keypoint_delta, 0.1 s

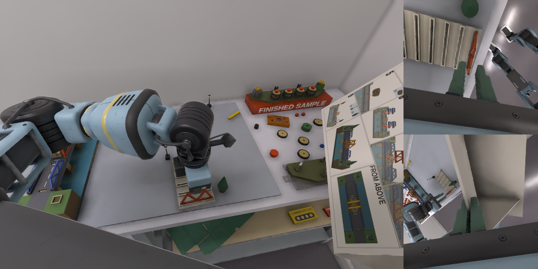R 461 148 230, -48 86 18, 81 51 -29, 3. L -15 441 242, 1 100 0, 23 0 -97, 18. Base. Head 15 46. Camera 1403, 0 72 69, 100 0 0

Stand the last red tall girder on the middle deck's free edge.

R500500500496497501504501499 L500505500500500500500500500 B500500500
